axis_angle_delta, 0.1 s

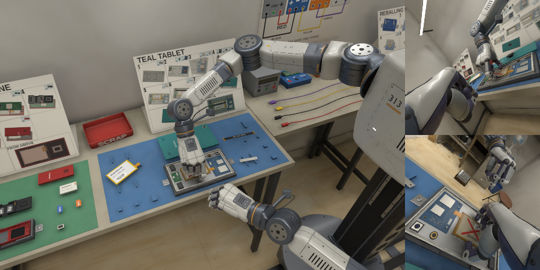R 550 -300 12, 1 0 -100, 0 100 0, 33, tips 15 13 110, 15 79 109, 6 44 75, -10 40 66, -22 40 59. L 548 -147 53, 35 -54 -76, -41 65 -65, 0, tips 21 -44 80, 17 -48 125, 6 -43 74, -10 -41 66, -22 -39 60. Base. Camera 765 274 772, -28 -67 -69, -92 38 0

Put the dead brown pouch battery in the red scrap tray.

right position: -0.1 0.1 -0.2; rotation: 0.54 0.84 0.00 0.5; gripper: 3.2; thumb: 0.0 0.0 0.1; index: 0.0 0.0 0.1; middle: 0.0 -0.1 -0.1; ring: 0.0 0.0 0.0; little: 0.0 0.0 0.0
left position: 0.0 0.0 0.0; thumb: 0.0 0.0 -0.1; index: 0.0 0.0 0.0; middle: 0.0 0.0 0.0; ring: 0.0 0.0 0.0; little: 0.0 0.0 0.0
base: 0.0 0.0 0.0
